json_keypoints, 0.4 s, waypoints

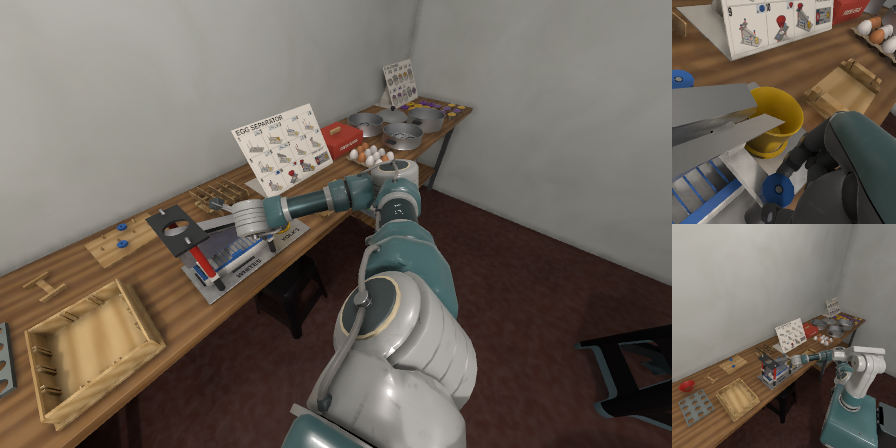R 483 -421 103, 25 1 -97, 14 -99 3, 11, tips 16 30 123, 16 66 125, 7 45 63, -10 42 56, -22 41 51. Base. Head -65 45. Camera 88 -80 625, 30 -64 -71, -91 -42 0
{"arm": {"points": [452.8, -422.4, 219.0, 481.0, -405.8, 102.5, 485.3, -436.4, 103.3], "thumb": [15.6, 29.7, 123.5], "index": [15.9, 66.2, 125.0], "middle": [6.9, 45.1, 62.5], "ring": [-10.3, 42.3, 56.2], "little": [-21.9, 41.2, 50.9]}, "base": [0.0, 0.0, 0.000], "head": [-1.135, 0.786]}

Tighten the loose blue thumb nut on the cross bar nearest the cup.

{"arm": {"points": [452.0, -416.5, 219.3, 482.3, -409.5, 102.9, 482.2, -429.5, 103.4], "thumb": [19.2, 65.2, 107.4], "index": [22.9, 27.0, 105.0], "middle": [6.9, 45.2, 62.5], "ring": [-10.2, 43.7, 55.5], "little": [-21.7, 41.8, 51.1]}, "base": [-0.1, -0.1, 0.000]}
